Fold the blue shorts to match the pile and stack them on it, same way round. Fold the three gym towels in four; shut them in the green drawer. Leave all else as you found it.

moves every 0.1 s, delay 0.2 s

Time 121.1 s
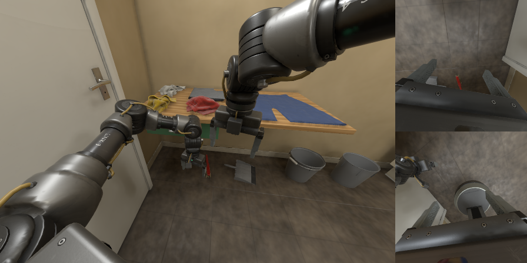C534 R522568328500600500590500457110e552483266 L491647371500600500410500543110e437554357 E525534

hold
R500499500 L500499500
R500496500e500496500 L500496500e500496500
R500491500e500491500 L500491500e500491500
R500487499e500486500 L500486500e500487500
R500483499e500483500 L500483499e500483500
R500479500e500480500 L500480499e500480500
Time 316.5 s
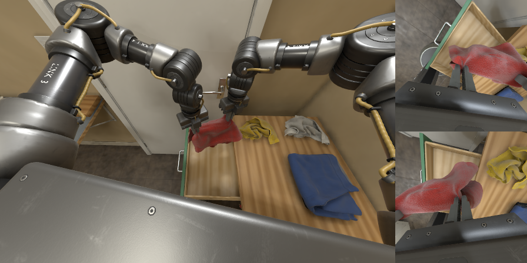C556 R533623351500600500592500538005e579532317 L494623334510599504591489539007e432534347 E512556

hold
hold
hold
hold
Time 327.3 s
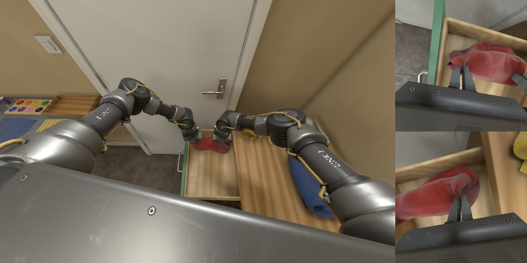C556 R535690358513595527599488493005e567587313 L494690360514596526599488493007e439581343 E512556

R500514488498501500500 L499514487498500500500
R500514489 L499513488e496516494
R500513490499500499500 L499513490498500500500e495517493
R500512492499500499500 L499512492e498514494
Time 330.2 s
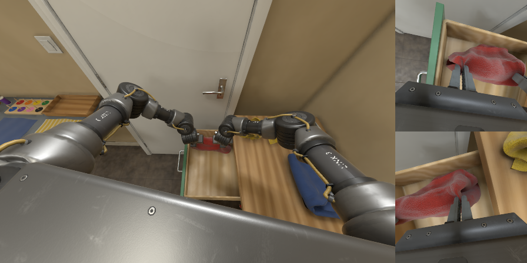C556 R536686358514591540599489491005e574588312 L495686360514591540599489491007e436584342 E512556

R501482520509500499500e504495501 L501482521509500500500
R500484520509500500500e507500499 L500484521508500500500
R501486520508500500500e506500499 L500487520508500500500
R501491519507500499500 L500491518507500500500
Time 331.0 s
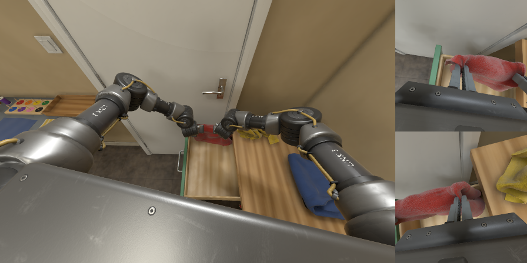C556 R536675374515580558599490489005e576584313 L495675376514580558599491490007e436576344 E512556

R501499512503500500500 L501500511503500500500
R501499510503500500500 L500500509503501500500
R500499507 L500500508e497504499
R500500504 L500500505501500500500
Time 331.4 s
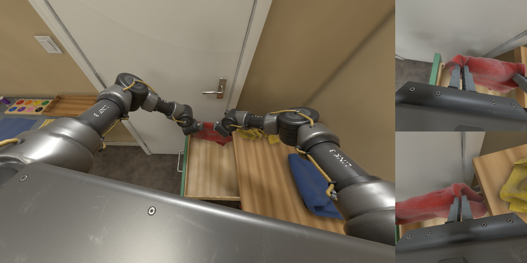C556 R537675380515577562599490489005e574584313 L495675381514577562599491489007e437577344 E512556

hold
hold
hold
hold
hold
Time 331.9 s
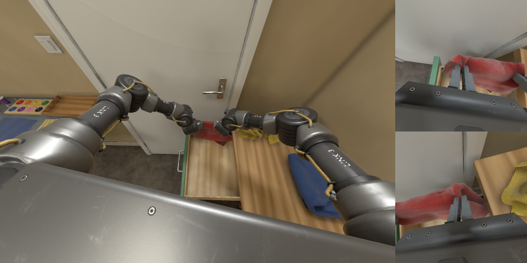C556 R537675382515576563599490489005e574584313 L495675383514576563599491489007e437578344 E512556

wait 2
R500494497 L499493498499500500500
R500487495498500500500e505490503 L499486495498500500500
R500480493496500500500e508485504 L499479492496500500500
R500476491494500501500e507483505 L500476490494500500500
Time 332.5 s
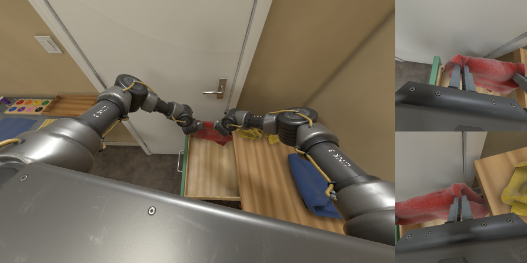C556 R537675381514577563599490489005e574584313 L495675383514577563599491489007e436577344 E512556

R499472489493500501500e508480505 L499472490493500500500
R500468489492500501500 L499469489492500500500
R499466487492500501500 L499466488492500500500
R499466486492500501500 L499465487492500500500
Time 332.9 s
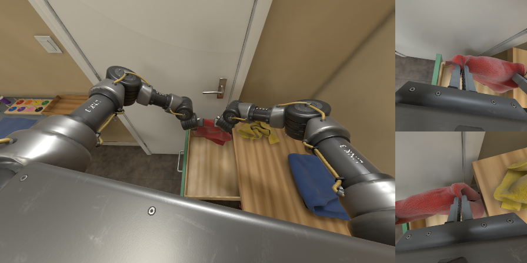C556 R537665377513581557599491490005e578577315 L495665379514581557599490489007e433570346 E512556

R499466487491500501500 L499466485492500501500
R500466487491500501500e502474504 L500466484491500501500e499472504
R499469486491498500500 L500469482491498500500e500473502
R499471486491495500500 L500471480491495499500e501475502
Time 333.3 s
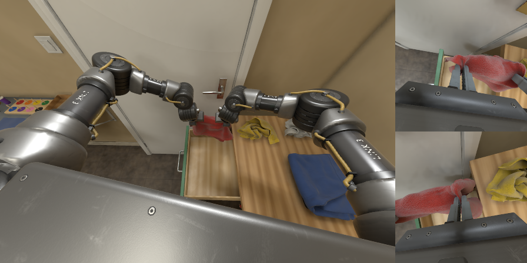C556 R536649372511588546599492492005e581566317 L494649373514588546599489491007e430557348 E512556

R498474487491492500500e504473502 L500474477491493499500
R499474487491491500500e505469501 L501474475491491499500
R499475486490491500500e503466501 L502475475491491499500e508471499
R499475486490491500500e502466500 L502476474491491499500e508470498
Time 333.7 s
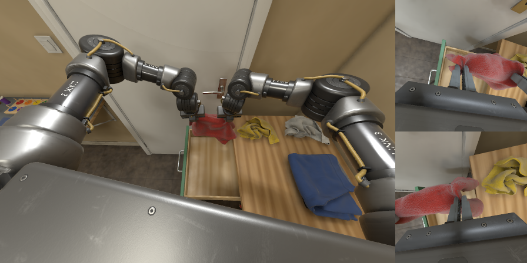C556 R536639367508593537600492499005e583558317 L494638366513592537599487498007e430550348 E512556

R499476486490491500500e501467499 L501476473491491499500e505472497
R499474486491491500500e500466498 L502474474491491499500e504469496
R499476486491491500500e499467497 L502475474490492499500e504470495
R499475486491491500500e497467496 L502476474490492499500e501476495
